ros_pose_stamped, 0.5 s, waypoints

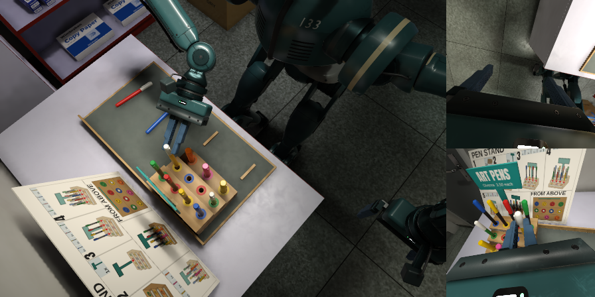R 520 9 199, 83 30 -48, 34 -94 0, 13. L 337 473 188, 0 0 -100, 0 -100 0, 110. Base. Camera 598 268 824, -24 -25 -94, -70 72 -2
right_pose: {position: {x: 0.5200, y: 0.0093, z: 0.1994}, orientation: {x: -0.847, y: -0.146, z: -0.503, w: 0.090}}
right_gripper: {position: 0.0130}
left_pose: {position: {x: 0.3375, y: 0.4735, z: 0.1879}, orientation: {x: -1.000, y: -0.001, z: -0.001, w: 0.000}}
left_gripper: {position: 0.1100}
base: {forward: 0.0000, left: 0.0000, turn_left: 0.000}

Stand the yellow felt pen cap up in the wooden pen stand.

right_pose: {position: {x: 0.5204, y: 0.0073, z: 0.1924}, orientation: {x: -0.847, y: -0.146, z: -0.503, w: 0.089}}
right_gripper: {position: 0.0000}
left_pose: {position: {x: 0.3373, y: 0.4733, z: 0.1883}, orientation: {x: -1.000, y: -0.001, z: -0.001, w: 0.001}}
base: {forward: 0.0002, left: 0.0003, turn_left: 0.000}
